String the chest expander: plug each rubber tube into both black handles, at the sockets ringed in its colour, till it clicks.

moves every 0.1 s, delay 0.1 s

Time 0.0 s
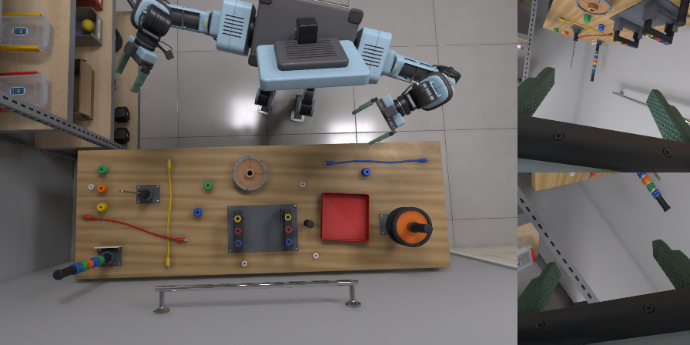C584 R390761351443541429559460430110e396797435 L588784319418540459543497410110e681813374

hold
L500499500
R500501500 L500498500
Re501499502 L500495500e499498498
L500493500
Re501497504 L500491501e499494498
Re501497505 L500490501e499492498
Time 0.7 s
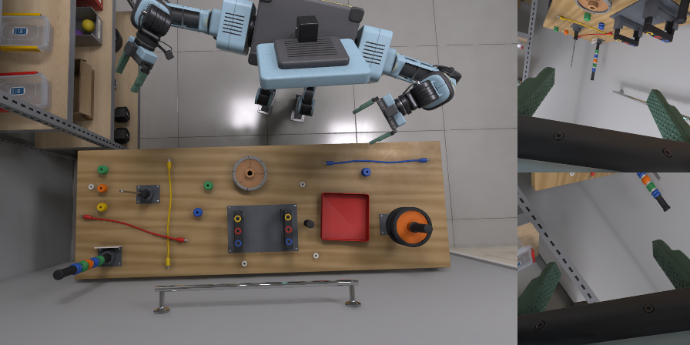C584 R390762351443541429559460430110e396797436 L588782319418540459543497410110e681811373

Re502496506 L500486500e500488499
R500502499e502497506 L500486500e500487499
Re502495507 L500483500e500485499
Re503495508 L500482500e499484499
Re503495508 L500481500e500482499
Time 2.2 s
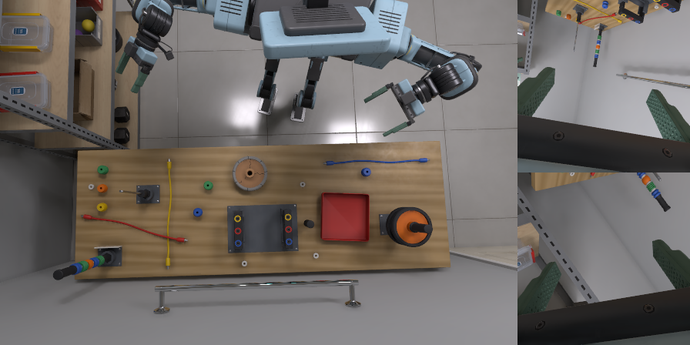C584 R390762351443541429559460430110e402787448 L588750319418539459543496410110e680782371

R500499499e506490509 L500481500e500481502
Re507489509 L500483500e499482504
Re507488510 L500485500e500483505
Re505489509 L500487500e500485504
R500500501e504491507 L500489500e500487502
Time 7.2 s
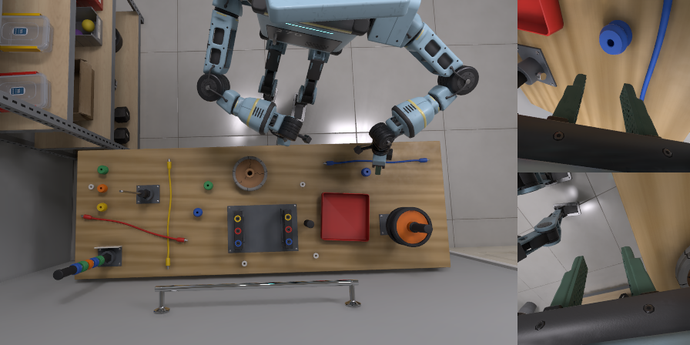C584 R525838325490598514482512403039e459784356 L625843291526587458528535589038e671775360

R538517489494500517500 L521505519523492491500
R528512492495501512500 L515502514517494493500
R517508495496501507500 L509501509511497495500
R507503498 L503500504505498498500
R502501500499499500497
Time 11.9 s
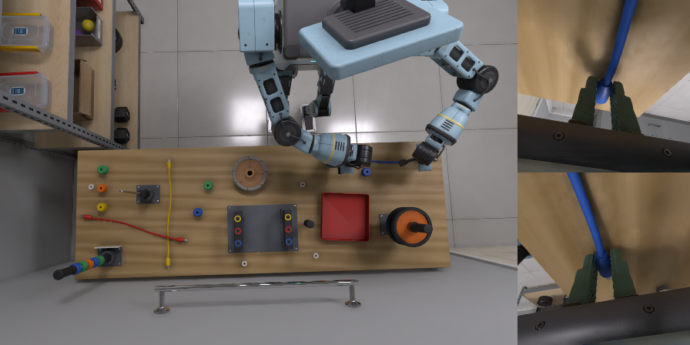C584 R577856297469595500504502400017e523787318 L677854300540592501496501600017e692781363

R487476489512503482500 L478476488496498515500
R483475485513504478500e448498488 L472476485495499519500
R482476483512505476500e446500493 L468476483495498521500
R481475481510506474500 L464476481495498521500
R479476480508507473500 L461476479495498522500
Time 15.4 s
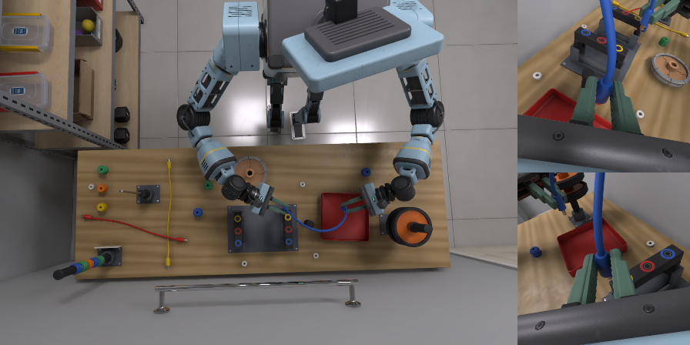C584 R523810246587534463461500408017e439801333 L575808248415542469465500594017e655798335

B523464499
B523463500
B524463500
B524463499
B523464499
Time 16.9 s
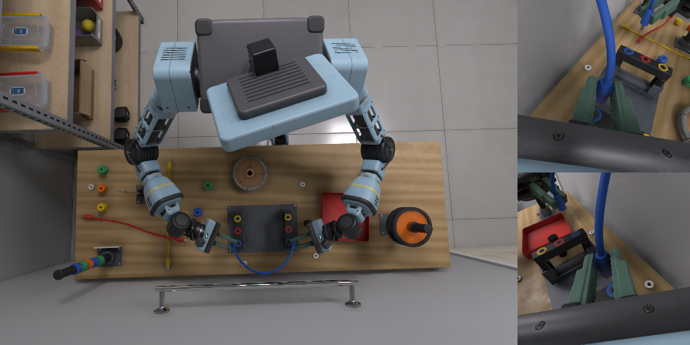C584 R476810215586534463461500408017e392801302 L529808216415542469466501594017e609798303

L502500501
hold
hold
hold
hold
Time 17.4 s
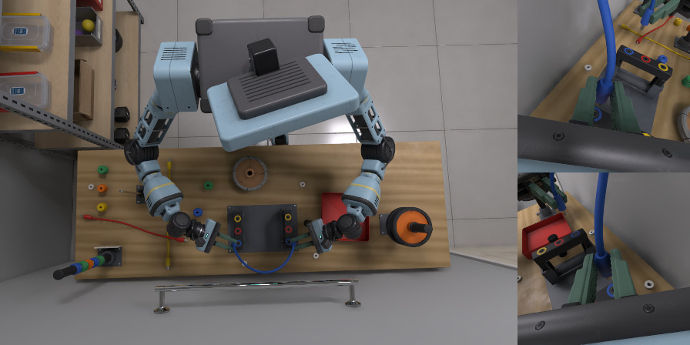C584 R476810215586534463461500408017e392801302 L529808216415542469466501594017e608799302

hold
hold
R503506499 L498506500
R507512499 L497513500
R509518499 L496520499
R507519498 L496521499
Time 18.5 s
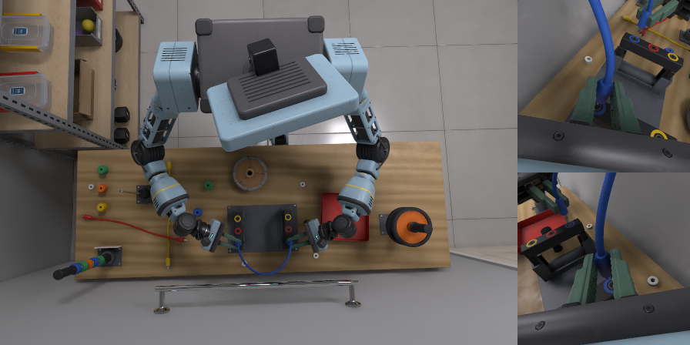C584 R480820214586534463461500408017e396805302 L527819216415542469466500594017e605802304

hold
hold
hold
hold
hold
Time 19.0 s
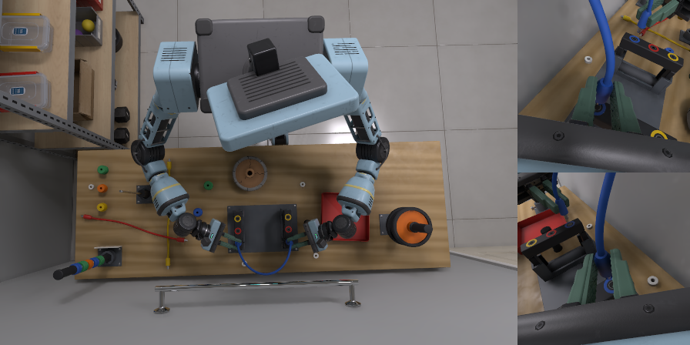C584 R480820214586534463461500408017e396805302 L527819216415542469466500594017e605802304

hold
hold
R500501500 L500501500
R500503499 L500502500
R500505499501500500500 L500503500499500501500
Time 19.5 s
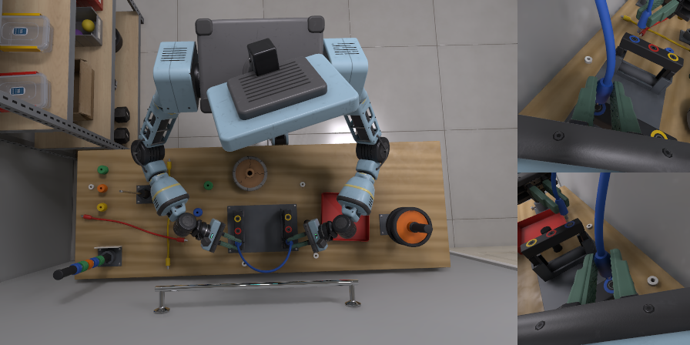C584 R480820214586534463461500408017e396805302 L527819216415542469466500594017e605802304

R500506499 L499504500
R500507500 L499506501
R500508500 L500506500
R499508499 L500507500
R500508499500501499500 L500508500
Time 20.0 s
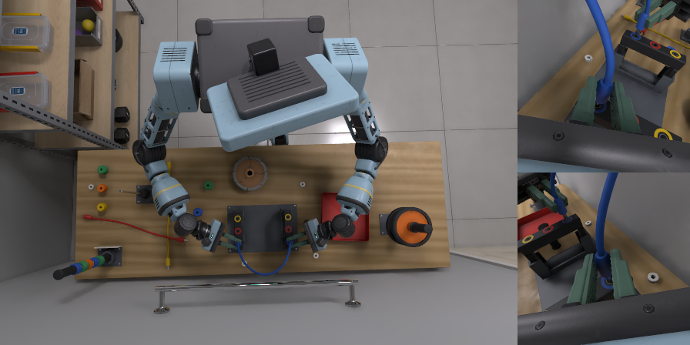C584 R480824214586535463461500408017e398807303 L527822216414541469466500594017e604804304

R500509500 L500510500
R500510501500500500500 L500510500
R500514500 L500513500
R500517499 L500516500
R500517499 L500518500
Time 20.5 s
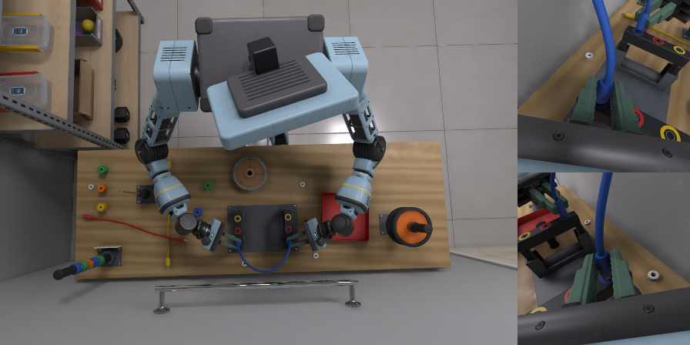C584 R480827214587533463460500408017e399808304 L527824216414540468466501594017e603805305

R501521499 L500521500
R501523499 L500523500
R501525499 L500521500
hold
R500520499
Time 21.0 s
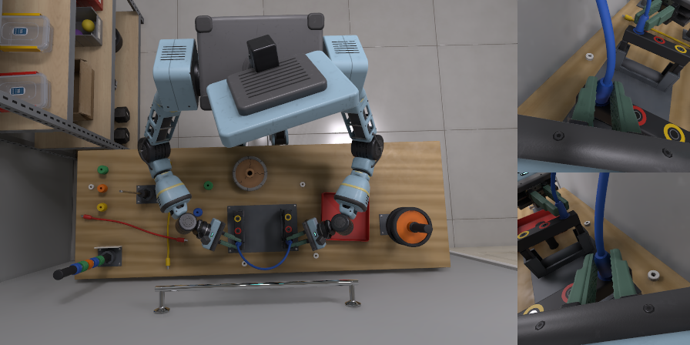C584 R479828214588530462460500408018e401810304 L527826216413538468466502594017e601806306

R501516499 L500517500
R501510499 L500511500
R501503499 L500504500
R500497499 L500497500502501497500
R500495499 L500496500
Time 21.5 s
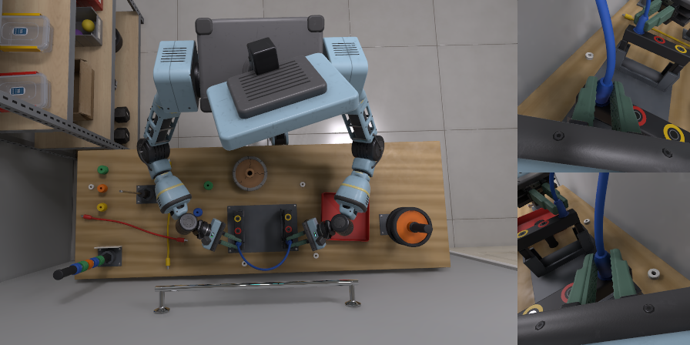C584 R480828214587533463460501408017e399809304 L527826216414540468466500594017e603806305

hold
hold
hold
hold
R500504501 L500504501501500500500
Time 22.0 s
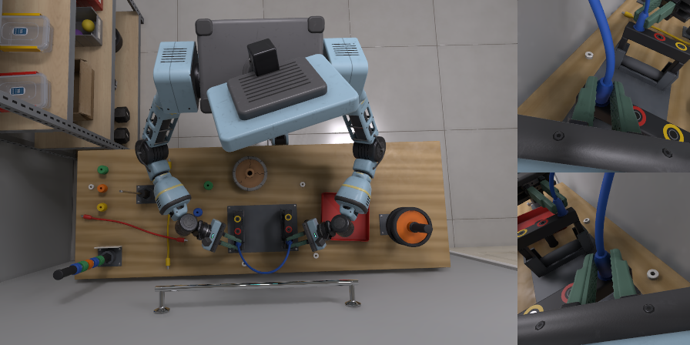C584 R480827214586534463460501408017e399808303 L527824216414541469466501594017e603805305

R500507501500500500513 L500507501501500500513
R500507501
hold
R500502501
hold
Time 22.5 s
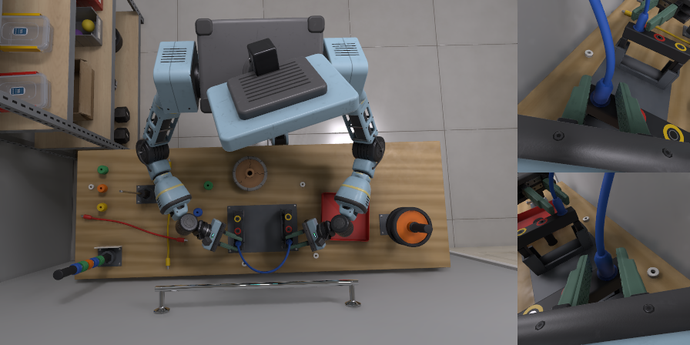C584 R480829214586534463460500408030e399808304 L527826216414541469466500594030e602805305

hold
hold
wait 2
R500502500 L501502500
hold
hold
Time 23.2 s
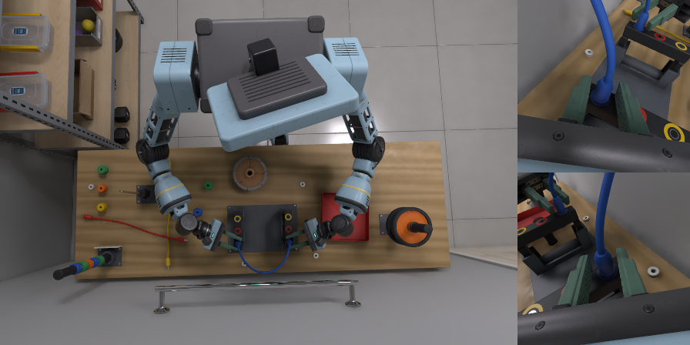C584 R480829214586534463460501408030e399809304 L527826216414541469466500594030e602806305

hold
R494497503501499500500e492495500 L503499502500499500500
R487492506 L507496504
R479486511 L514492506
R476484517500500500503 L519488508500500501503
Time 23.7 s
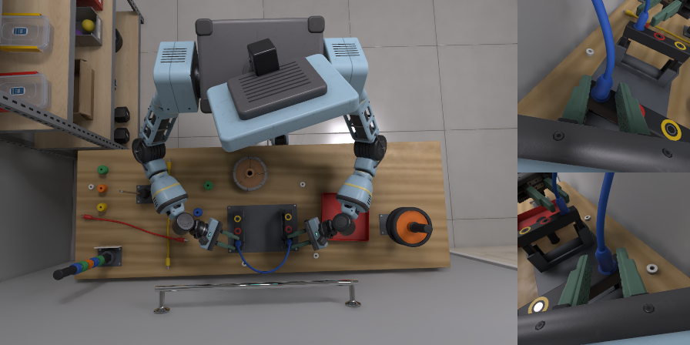C584 R476826216587534464461501408030e396807304 L529825217414541468465500594030e604805306

R480486527500499500500 L520484508e518491507
R487490535 L517480506500500500508
R493495542 L511475504
R497499546500500499503 L506473502501500500510
R498501547 L502472501
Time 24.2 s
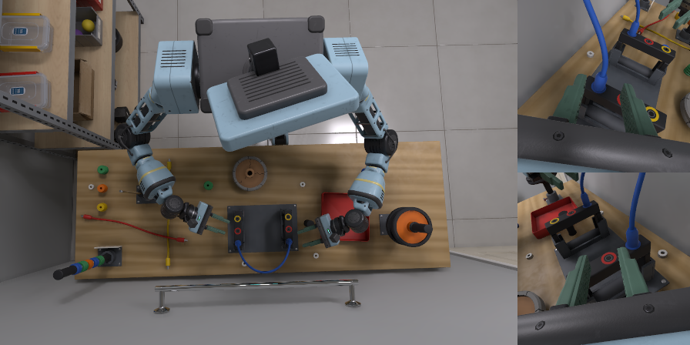C584 R468821234587534464462501408036e383803317 L538814220414541468465500594048e612801310

R498501542500500500500 L501474500500500500504
R499501532 L500480500
R500500521e489491512 L500487499
R500501510500500500500 L500494499
hold
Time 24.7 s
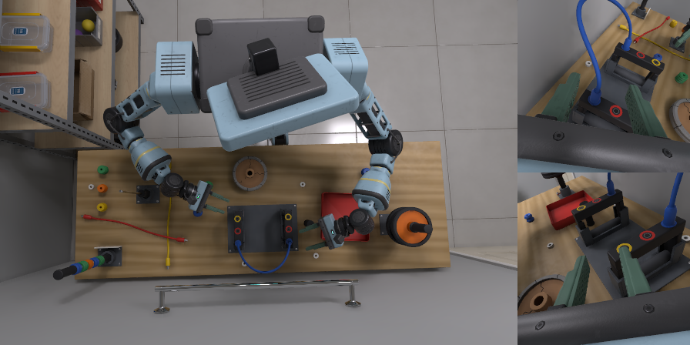C584 R467821251587534464461501408036e372798331 L538803220415541468465500594055e615797307

hold
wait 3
R500499500
hold
hold
hold
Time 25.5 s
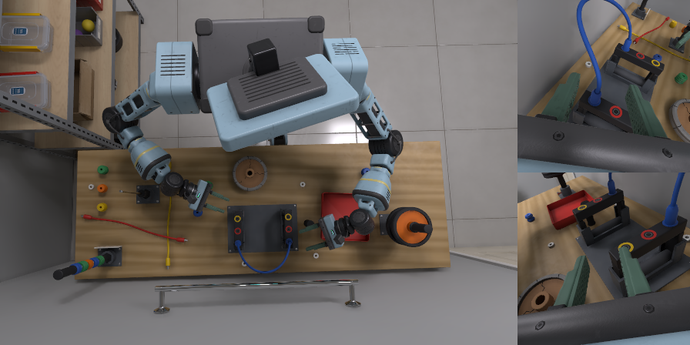C584 R467820251587534464461501408036e372798331 L538803220415541468465500594055e615797307

B499498500
B498491500
B496483500
R498500500500500500500 B494476499
B493473499
L499500501 B493475500
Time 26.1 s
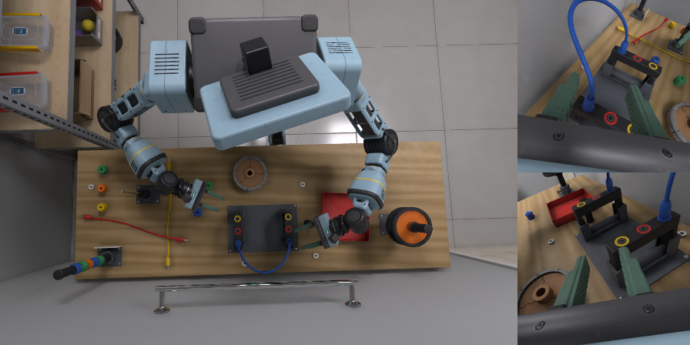C584 R459820253587535464461501408036e363798334 L530804222414541469465500594055e605797309

B495482500
B498491500
hold
hold
hold
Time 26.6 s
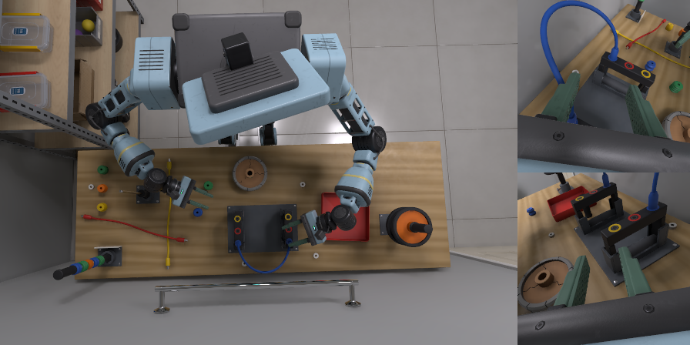C584 R452820255587534464461501408036e358798335 L523804224415541468465500594055e600797311

hold
hold
hold
hold
R499493497498500503500
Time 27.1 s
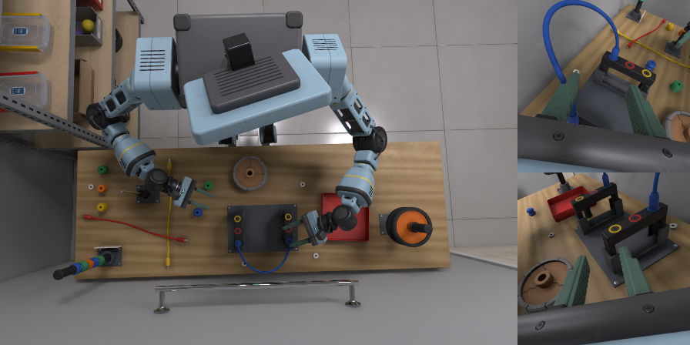C584 R453820254587535464461501408036e358798335 L524804224414541469465500594055e601797311

R497485493497500506500
R494472486495500511500
R492463481493500515500
R489457478492501518500
R486456476493501520500
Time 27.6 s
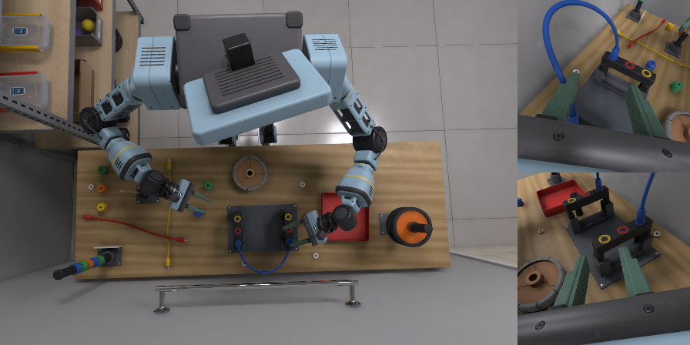C584 R451809249581544461462488408036e355791327 L524804224414541469465500594055e601797311

R479459475494501521500
R470467476495501521500
R459480478496501521500
R451492481497501520500
R445502484498502520500
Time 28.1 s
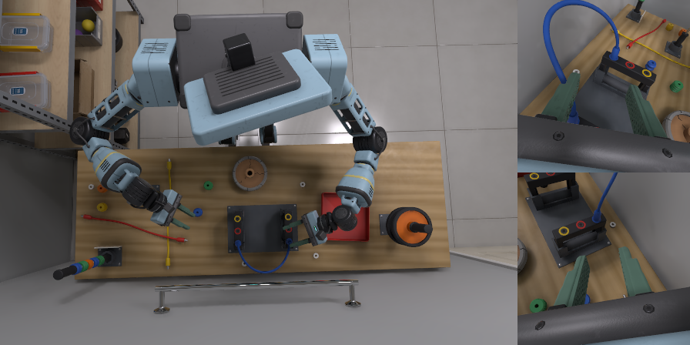C584 R437790236558567454469465411036e354778313 L524804224414541469465500594055e601797311

R442507486499502519500
R441510486501502518500
R441510486502502517500
R441509486503503517500
R441509487504503517500
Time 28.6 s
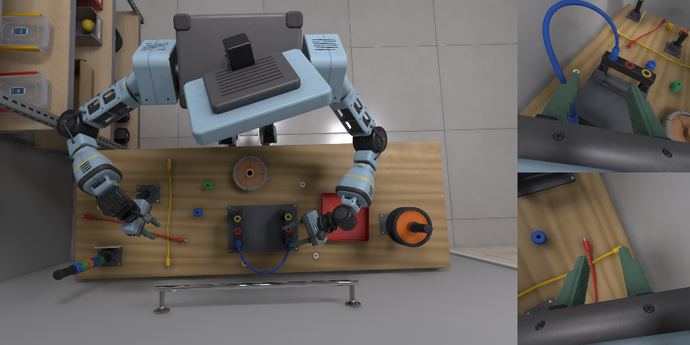C584 R406793228531582453481457412036e349770316 L524804224414541469465500594055e601797311

R442509488505503516500
R442510488505504516500
R443513490506504516500
R445517494508504515500
R448524500509505514500
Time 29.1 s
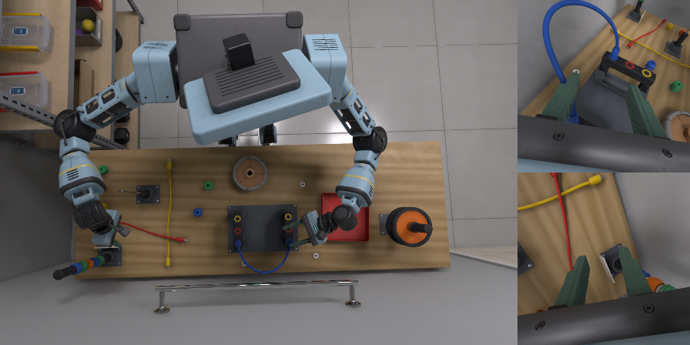C584 R373799222502592460488461409036e349767315 L524804224414541469465500594055e601797311

R453531506509505514500
R457538512510505513500
R459542516511505512500
R461542517511505511500
R463542517511505510500
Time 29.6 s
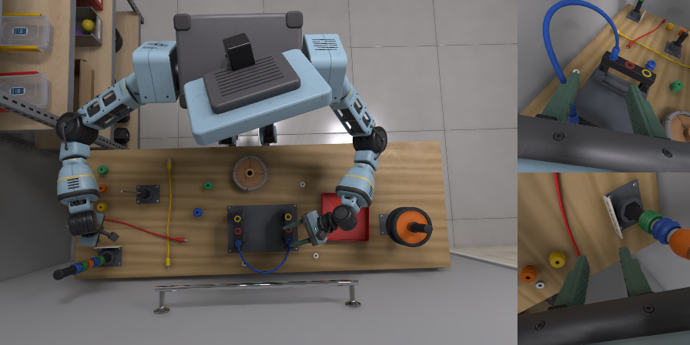C584 R348816227476595479488476404036e350769314 L524804224414541469465500594055e601797311

R463542517512505508500
R463542517512505507500
R464540517510505506500
R468537515508504505500
R476528511505503503500
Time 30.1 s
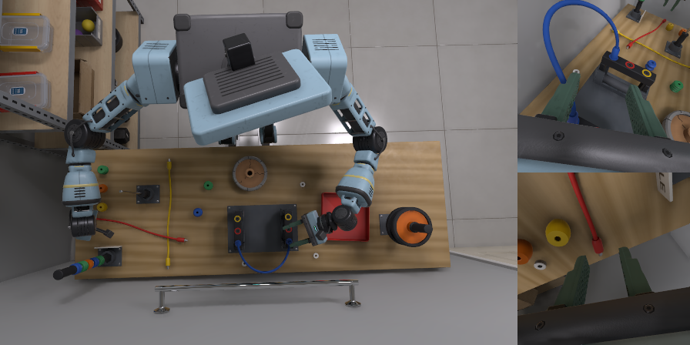C584 R328838236462592503481495402036e354775311 L524804224414541469465500594055e601797311

R485517507503501502500
R492508503
hold
hold
hold
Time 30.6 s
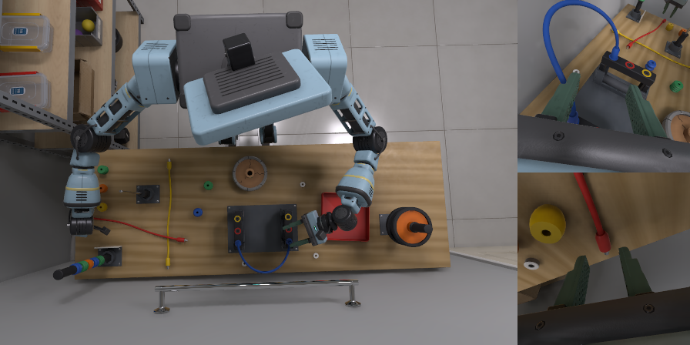C584 R320847240459591509479500402036e357778308 L524804224414541469465500594055e601797311

hold
R498507501
R495514501
R493520501500501500500
R493522501
R495520501
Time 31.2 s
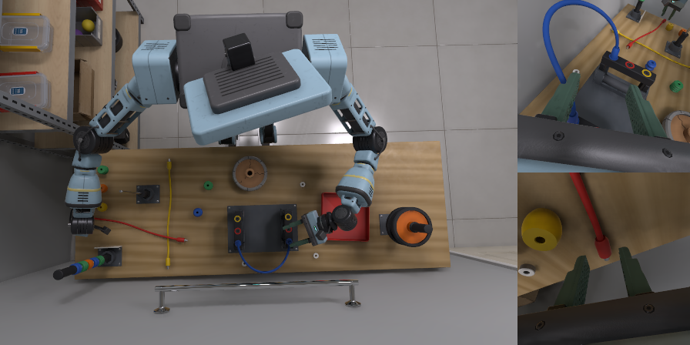C584 R318853241459591509478500402036e360781306 L524804224414541469465500594055e601797311

R496514501
R498508500
R499505500
hold
hold
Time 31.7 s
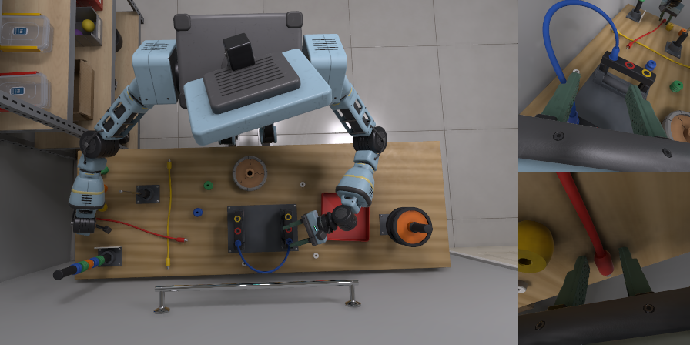C584 R316859241459591509478500402036e362783304 L524804224414541469465500594055e601797311

R500500500500500500464
hold
hold
hold
hold
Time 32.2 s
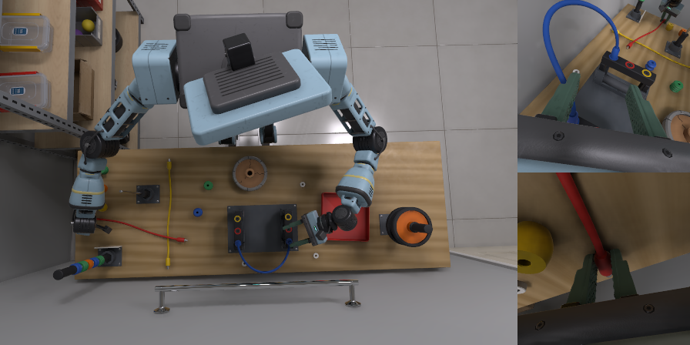C584 R316859241459591509478500402017e362783304 L524804224414541469465500594055e601797311

hold
R502495500499500500500 L500499501
R504490499498500499500 L499498502500500500503
R508484498497501497500 L499496503
R513478495496501495500e487487509 L498495504500501500504
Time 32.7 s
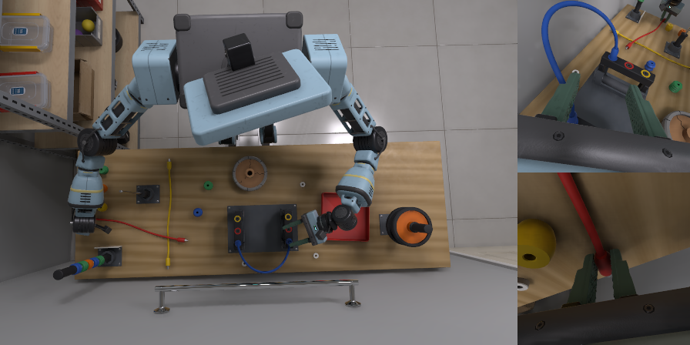C584 R317856241460591507478498402017e360782306 L523803224414541469465500594058e601797311

R519472491495502493500 L497494506
R525468488493503491500 L496493508500501501504
R531465485491503489500 L495492509
R534462484490503487500 L494490509500501501503
R537461485490503486500 L494490509
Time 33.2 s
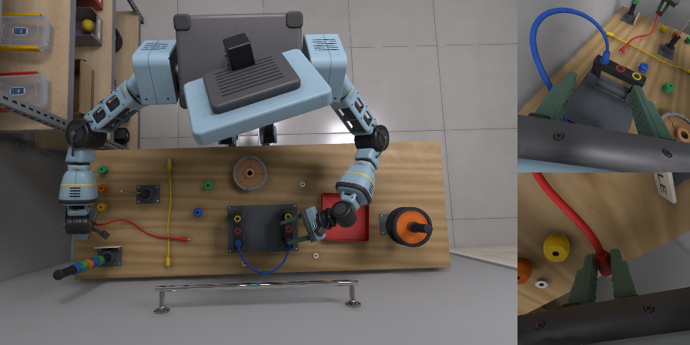C584 R330840234475597496473489404017e354775311 L521799228414540470467499594066e602796312

R539461487491503485500 L495491510500501500503
R538460493491503485500 L495491510500502500500
R537458498492503484500 L495490510500502501503
R535456504493502484500 L494489510
R534454509494501485500 L494490510500501500504
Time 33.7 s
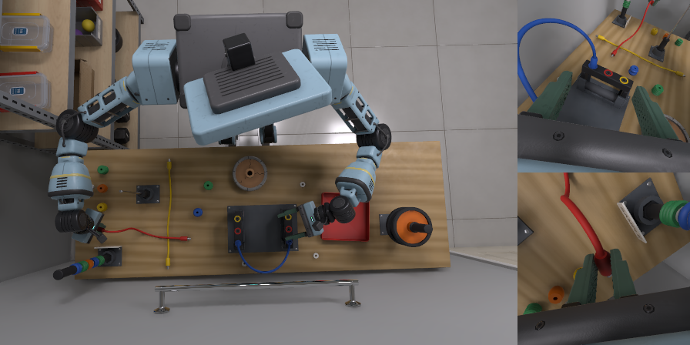C584 R351818230501598480463482409017e349770317 L519794233413540472469499595072e604795313

R533454513494501485500 L494490509500501500500
R533453514495501485500 L495491510500501501503
R533453514496500485500e491481515 L495491510500501501500
R532453515497499485500 L495490510500501500503
R533453515498498486500 L494490509500501500500
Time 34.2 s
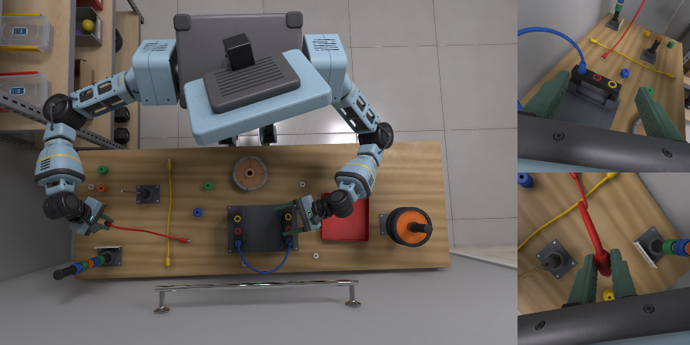C584 R369793236526592470457483411017e344761326 L516789239412539473471499596082e605794313

R533453515498498487500 L494490509500501500503
R534455514498497487500 L494491509500501500500
R535455514498497487500 L495490510500501500504
R538459514499496488500 L495490510500502500500
R542463514500496489500 L495490510499501500503
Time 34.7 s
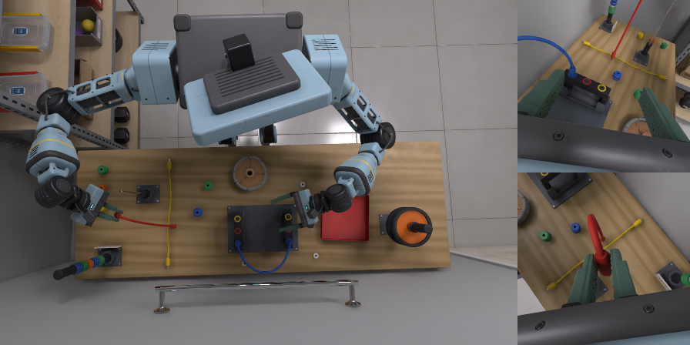C584 R388768244548582468457490410017e342756329 L513784244411539475472499596089e606792313

R546469512500495490500 L495491509500501501500
R549473511500495491500 L495491509500501501503
R551478511500495492500e510506477 L494490510500501500500
R553482510500495493500e512505474 L495490510500501500503
R554484510500495493500 L495490510500501500500
